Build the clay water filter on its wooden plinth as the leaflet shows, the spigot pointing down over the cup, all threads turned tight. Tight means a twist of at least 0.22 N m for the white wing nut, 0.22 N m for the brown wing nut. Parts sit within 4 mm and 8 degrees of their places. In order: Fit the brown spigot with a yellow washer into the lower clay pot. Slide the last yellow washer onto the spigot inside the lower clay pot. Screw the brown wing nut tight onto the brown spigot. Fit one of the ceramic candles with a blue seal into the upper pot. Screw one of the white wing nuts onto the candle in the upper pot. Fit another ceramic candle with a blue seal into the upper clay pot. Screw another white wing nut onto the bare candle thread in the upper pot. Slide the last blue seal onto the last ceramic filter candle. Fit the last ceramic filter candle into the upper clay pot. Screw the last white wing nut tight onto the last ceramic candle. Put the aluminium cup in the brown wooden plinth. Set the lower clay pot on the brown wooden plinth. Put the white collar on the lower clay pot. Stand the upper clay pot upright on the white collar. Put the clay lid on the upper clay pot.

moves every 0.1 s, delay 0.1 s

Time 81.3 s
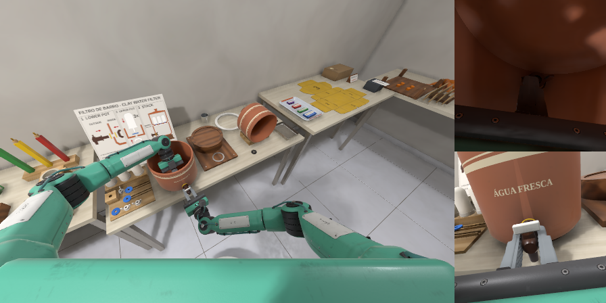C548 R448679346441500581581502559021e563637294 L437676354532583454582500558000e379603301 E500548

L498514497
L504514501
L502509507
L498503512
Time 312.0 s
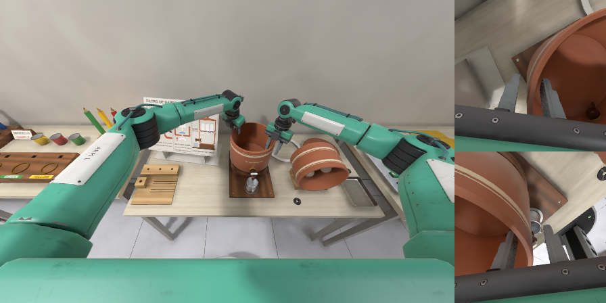C548 R553638373483597481576501436039e623575312 L512637408516597520576501436038e437569334 E500548

R498496499 L499496499
R499481499e499490503 L499480499
R500466499501499500500e501483503 L497464497
R501463501503493500500 L486459490502500501500
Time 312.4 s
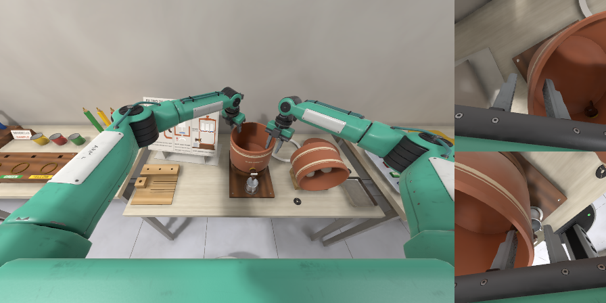C548 R553635372483597480576500435039e623574312 L512634408516597520576501435038e436567333 E500548

R504470505506487499500 L471464483503500502500
R508481512509481498500e498494502 L457473477502500503500e452481495
R512490517510477498500e498494502 L451483473501501503500e447484492
R515495519510476499500e499493502 L448488471501501503500e446488488
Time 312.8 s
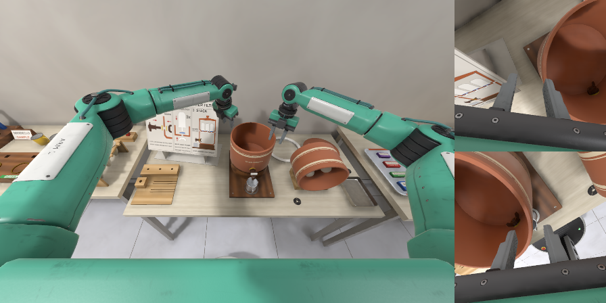C548 R556623377488598487588505454039e624568313 L499619401513596523576506435038e421558333 E500548

R515495520511476499504 L447489470501501503500e446490483
R514494519511476498500 L448488470501501503500
R513493518511476498500 L447488470501501503500
R512492518511476498500 L446489471501500503500
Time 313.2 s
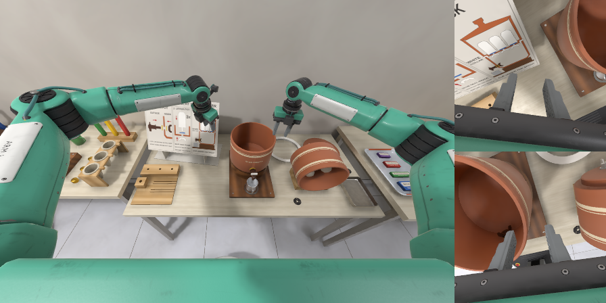C548 R563621385492600499599508489043e624565312 L477614389509596526574511434038e397552325 E500548

R512492518511476498500 L447489471502500503500e455493472
R512493517511477499500 L448489470502500503500e455492468
R512494516510478499500 L448488469502500503500e458493466
R510494514508482498500 L449488469502501503500
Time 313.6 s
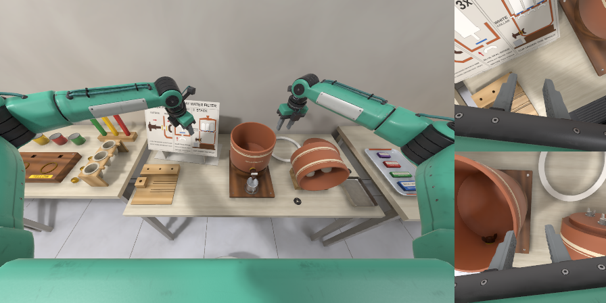C548 R568618393492599512597504525043e627564311 L455609377505595529574516434038e376549313 E500548

R507495511507485498500 L449489469502501503500
R503497506504491499500 L449490469501500503500
R501498501 L452490470502500503500
R500499499 L458490474502500503500
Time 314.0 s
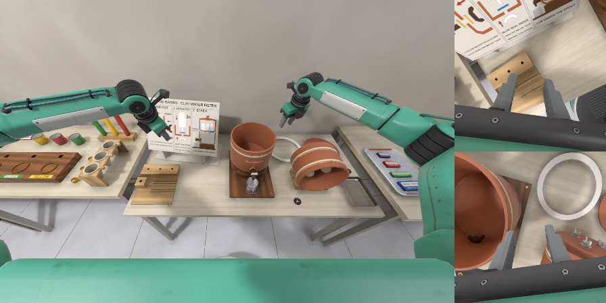C548 R571616398491598519591500542043e628564310 L434605364502595532573521434038e359548295 E500548

L466492479501500502500e481498468
L481495487e490499482
L494498495500500501500e498500496
hold
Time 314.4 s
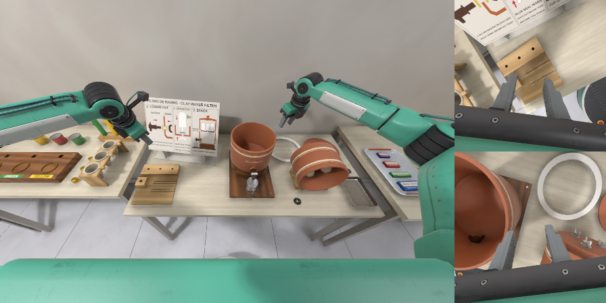C548 R571616398491598519591500542043e628564311 L422602357500594534572524435038e350548281 E500548

hold
L501499499
B504495500
B511485500
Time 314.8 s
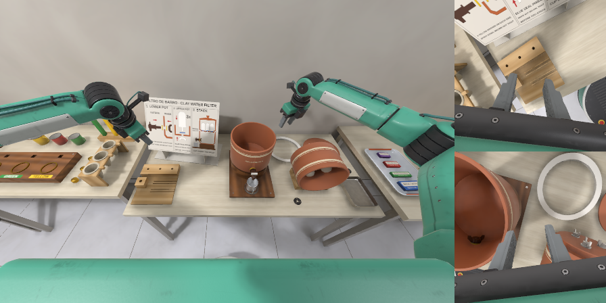C548 R571616398491598519591500542043e628564310 L422602357499594534572524435038e350548280 E500548

B520475501
R505503502500500501500 B527466501
B532458500
B536452500
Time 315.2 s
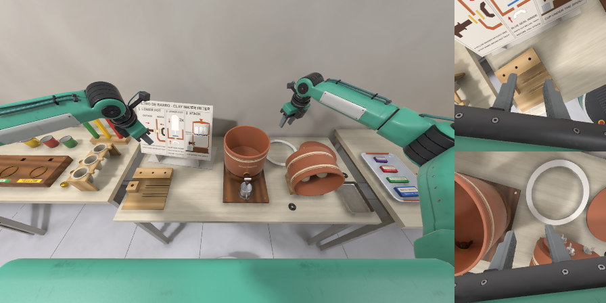C548 R572616399491598519591500542043e626564309 L423602358499594534572524435038e349548280 E500548

B539450500
B539450500
B537452500
B534456501
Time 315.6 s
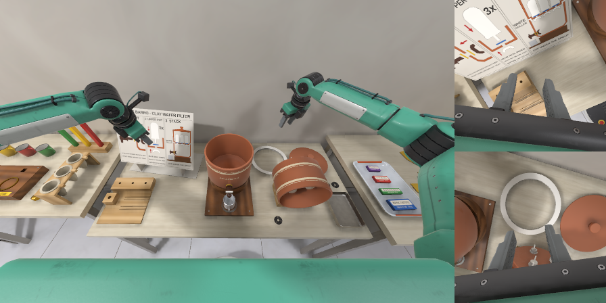C548 R571616398491598519591500542043e625564308 L422602357499594534572524435038e347548279 E500548

B530461501
B523469500
B516480500
B508490500
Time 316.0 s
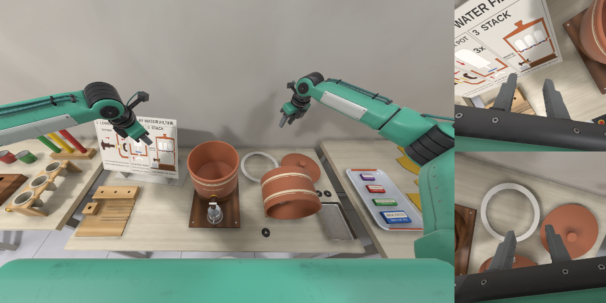C549 R571617397491598519591501542043e626564308 L422602356499594534572524435038e347548278 E500548

hold
hold
hold
hold
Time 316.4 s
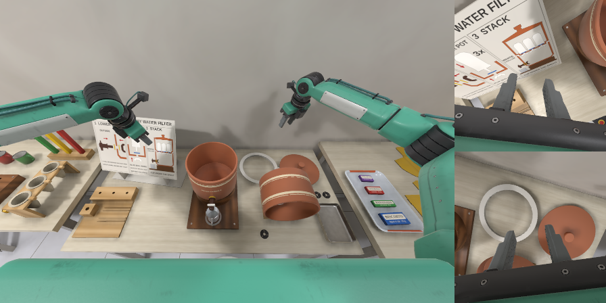C548 R571616398491598519591500542043e628564310 L422602357499594534572524435038e350548280 E500548

hold
hold
hold
hold
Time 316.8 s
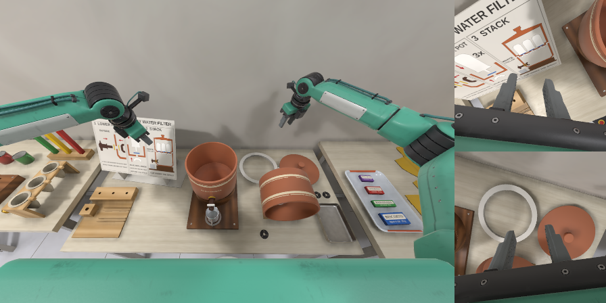C548 R571617398491598519591500542043e628564310 L422602357499594534572524435038e349548280 E500548

hold
R500516499
R500533500
R499547500
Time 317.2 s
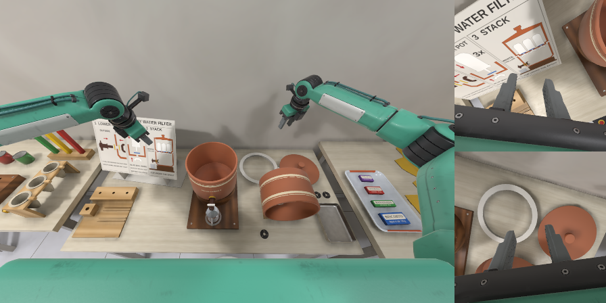C548 R571621398491598519591500542043e628565310 L422602357499594534572524435038e350548281 E500548

R499551500
R499554499e492522502
R499553499e490521503
R499551500e489523502
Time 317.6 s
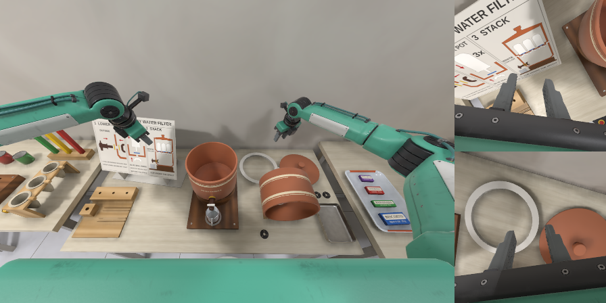C548 R570643398491598519591500542043e626575310 L422602357499594534572524435038e350548281 E500548

R499550500e488523502
R500543499
R499536499
R499526500
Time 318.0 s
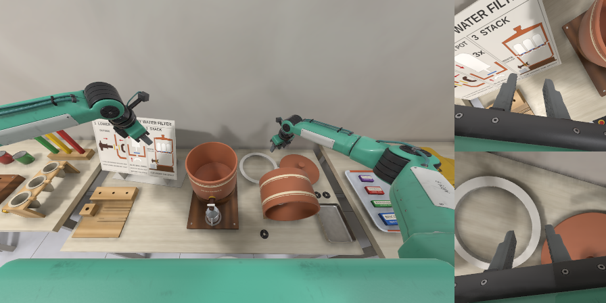C548 R570664398491598519591500542043e621584311 L422602357499594534572524435038e350548281 E500548

R499518499
R500509499
R501503499
hold
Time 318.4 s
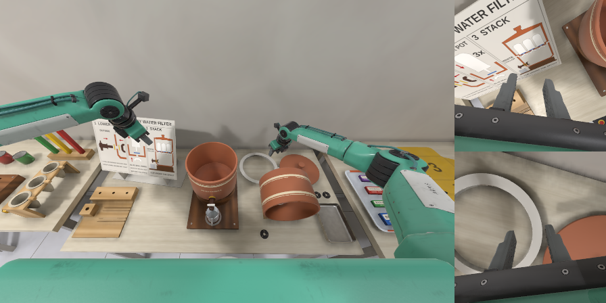C548 R570671399491598519591500542043e619588311 L422602357499594534572524435038e350548281 E500548

hold
R504512500
R507527501
R507534500
R504530500e486514504
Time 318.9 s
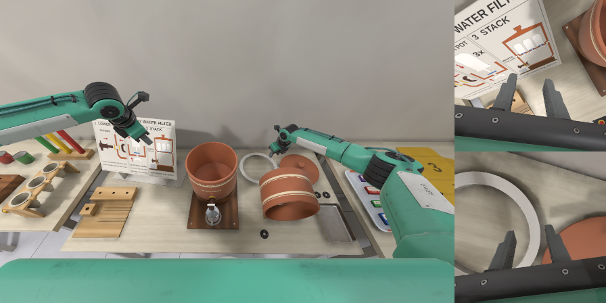C548 R571677399491598519591500542043e617591311 L422602357499594534572524435038e350548281 E500548

R502525499
R500517499
R500509499
R500502499500500500460
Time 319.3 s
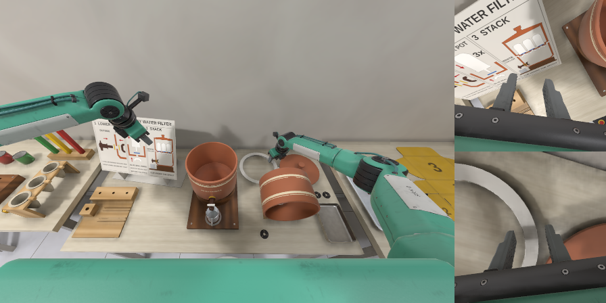C548 R572688399491598519591500542043e613596311 L422602357499594534572524435038e350548281 E500548

R500499499500500500460
R500499499500500500467
hold
R500496499
